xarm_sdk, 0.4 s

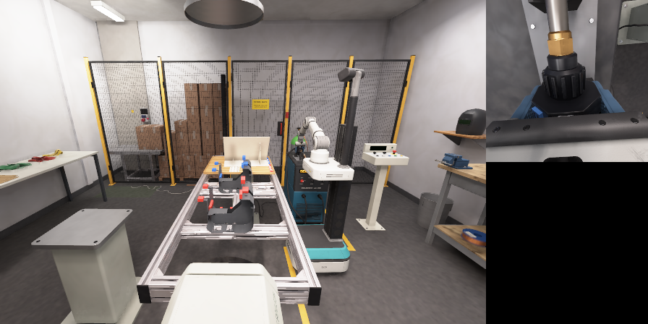R 12 -724 33, -1 -6 -100, 100 -3 -1, 78. Base. Camera 734 1636 638, -2 -96 -30, -100 2 0
arm.set_servo_cartesian([12.3, -724.3, 32.9, -179.7, 3.6, 88.2])
arm.set_gripper_position(602)
base.move(0.0, 0.0, 0.0)

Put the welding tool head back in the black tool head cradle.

arm.set_servo_cartesian([11.7, -724.3, 29.8, -179.8, 4.3, 87.6])
arm.set_gripper_position(525)
base.move(-0.2, 0.0, 0.0)
